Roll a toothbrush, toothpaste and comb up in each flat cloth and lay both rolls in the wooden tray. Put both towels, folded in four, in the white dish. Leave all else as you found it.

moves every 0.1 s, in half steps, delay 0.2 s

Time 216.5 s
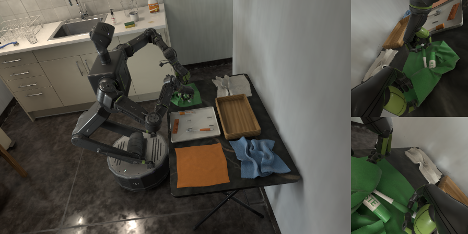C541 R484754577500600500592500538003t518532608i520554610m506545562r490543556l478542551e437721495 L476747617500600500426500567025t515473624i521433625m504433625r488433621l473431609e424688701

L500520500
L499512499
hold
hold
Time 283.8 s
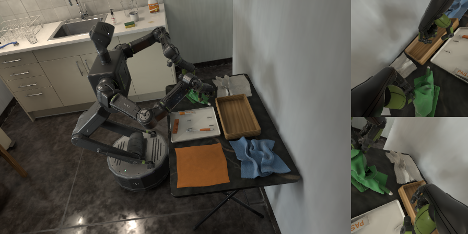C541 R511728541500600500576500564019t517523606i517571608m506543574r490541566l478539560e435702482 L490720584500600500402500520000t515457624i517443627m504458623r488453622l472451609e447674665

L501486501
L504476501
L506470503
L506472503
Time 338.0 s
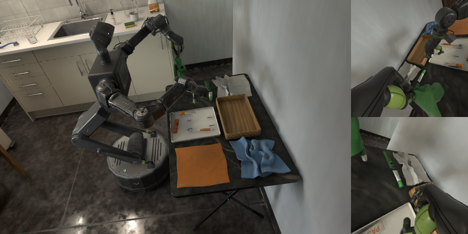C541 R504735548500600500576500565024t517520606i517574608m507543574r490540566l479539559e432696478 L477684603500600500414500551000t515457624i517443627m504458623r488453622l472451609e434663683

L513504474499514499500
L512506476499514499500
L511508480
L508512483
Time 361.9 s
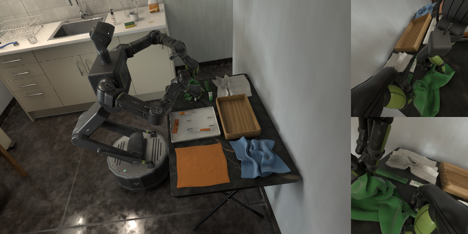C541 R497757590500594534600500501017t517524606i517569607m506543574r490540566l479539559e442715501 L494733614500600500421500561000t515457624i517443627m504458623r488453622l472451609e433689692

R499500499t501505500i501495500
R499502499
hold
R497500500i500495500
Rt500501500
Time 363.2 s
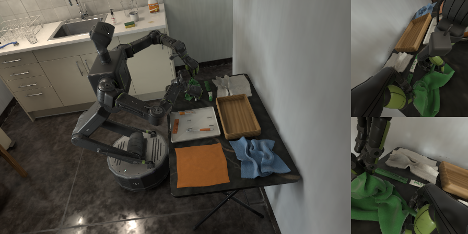C541 R497758590500594534600500501006t517528606i519555608m506543574r490540566l479539559e442716501 L494733614500600500421500561000t515457624i517443627m504458623r488453622l472451609e433689692

Rt501516494i502488492l501500497
Rt502517492i503485491m500500497r500500497
Rm500500497r500500497
Rt502515492i503484490m500500497r500500497l500500498
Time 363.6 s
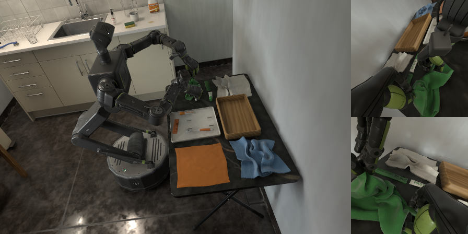C541 R497758590500594534600500501002t518532606i519555608m507543572r490540564l479539557e442716501 L494733614500600500421500561000t515457624i517443627m504458623r488453622l472451609e433689692

Rt502515492m500500497r500500497l500500498
Ri503483490m500500497r500500497l500500498
Rm500500497r500500497l500501498
Lt502484493i503520493
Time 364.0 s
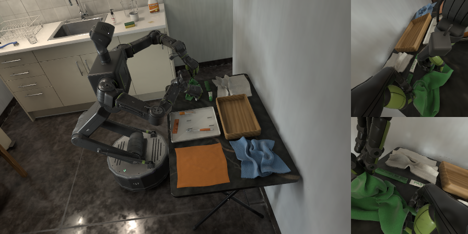C541 R497758590500594534600500501002t518533607i519556609m507544568r490540560l479540555e442716501 L494733614500600500421500561000t515457624i517443627m504458623r488453622l472451609e433689692

Rt502515491m500500497r500501498l500501498 L503494491494500500500t502483493m500501500
L507488484487500499500i502521493
Ri503482488m500501498l500501498 L508488483484500499500
Rm500501498r499501499 L507490484484500499500
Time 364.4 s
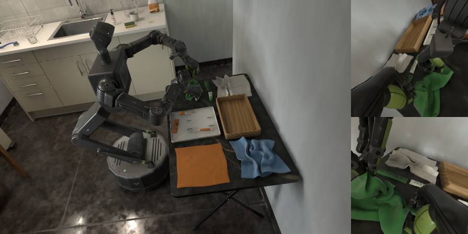C541 R497758590500594534600500501001t518533606i519556609m507544565r491541558l478541552e442716501 L495732612500600496421503561000t518457624i522444627m504459623r488453622l472451609e433690692

L504492484484500499500t500482492
L502492483486500500500
Rr500501499 L502496483492500500500
L501500482
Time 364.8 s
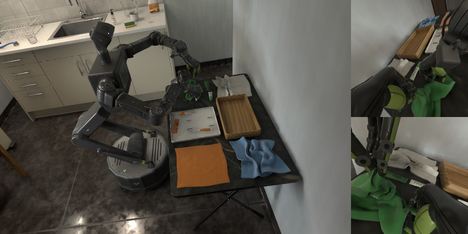C541 R497758590500594534600500501002t518533606i519556609m507545563r490541557l478542551e442716501 L497730608500599484421510561000t516458624i525447626m504459623r488453622l472451609e433692692

L499498480
L499498480
L499498483
L499498483
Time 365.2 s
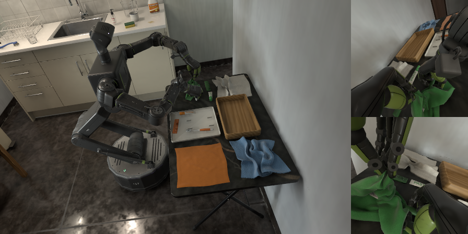C541 R497758590500594534600500501002t518533606i519556609m507545563r490542556l478542551e442716501 L497730604500599483421510561000t516458624i525447626m504459623r488453622l472451609e435693690

hold
hold
hold
hold
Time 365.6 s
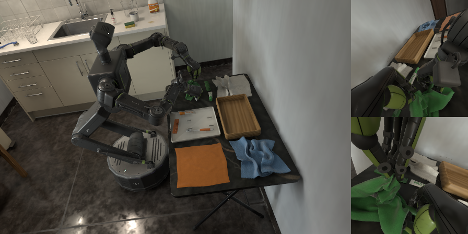C541 R497758590500594534600500501002t518533606i519556609m507545563r490542556l478542551e442716501 L497730602500599483421510560000t516458624i525447626m504459623r488453622l472451609e436693688

hold
R499500499 L498488496t502479491i494518493m501501499
R499502499 L498478493t502477490i494519492
R499504499t501514492i503483489r500501500 L498474493t502477489
R499504499 L498476493m500503498
L498484496
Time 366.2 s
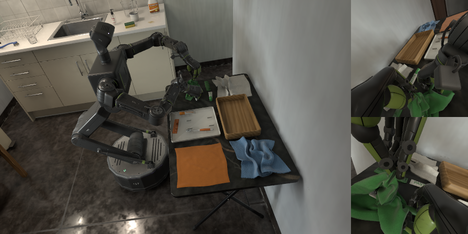C541 R497758590500594534600500501002t518533606i519556609m507545563r490542556l478542551e442716501 L497728601500599483421510561000t515456623i527449626m505458623r488453622l472451609e436691688

hold
hold
hold
hold
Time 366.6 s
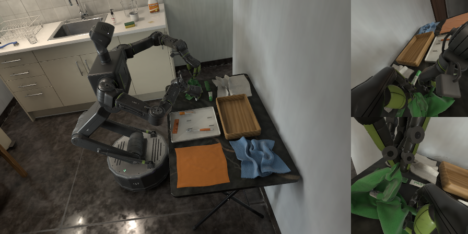C541 R497758590500594534600500501002t518533606i518556609m507545563r490543556l478542551e442716501 L497725601500599483421510561000t515455623i525448626m505457623r488453622l472451609e437690687

L500498497
hold
L498498496
hold
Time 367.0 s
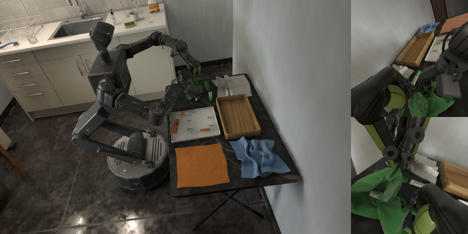C541 R497758590500594534600500501002t518533606i518556609m507545563r490543556l478542551e442716501 L497725601500599483421510561000t515455623i525448626m505457623r488453622l472451609e437690687

hold
hold
hold
hold
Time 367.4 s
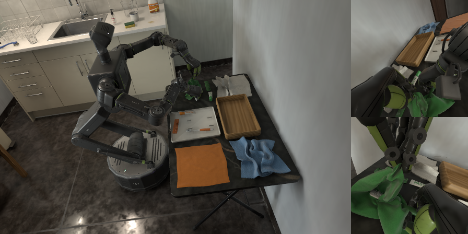C541 R497758590500594534600500501002t518533606i518556609m507545563r490543556l478542551e442716501 L497725600500599483421510561000t515455623i525448626m505457623r488453622l472451609e437690687

hold
L499492499
L498486496
L498482493
L498484493
L500488494
hold
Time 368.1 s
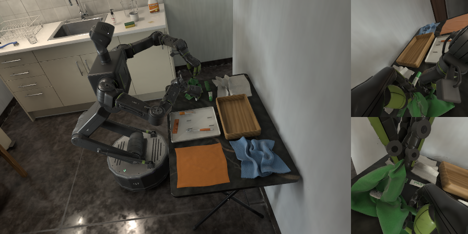C541 R497758590500594534600500501002t518533606i518556609m507545563r490543556l478542551e442716501 L497723600500599483421510561000t515455623i525448626m505457623r488453622l472451609e437689686

hold
hold
hold
hold
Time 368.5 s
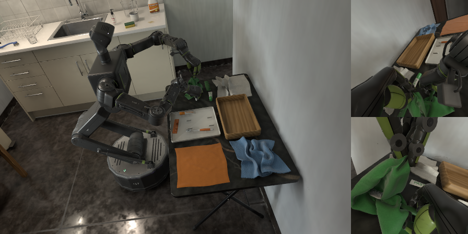C541 R497758590500594534600500501002t518533606i518556609m507545563r490543556l478542551e442716501 L497722599500599483421510561000t515455623i525448626m505457623r488453622l472451609e438689686

hold
L497492497
L498486496
L500484494
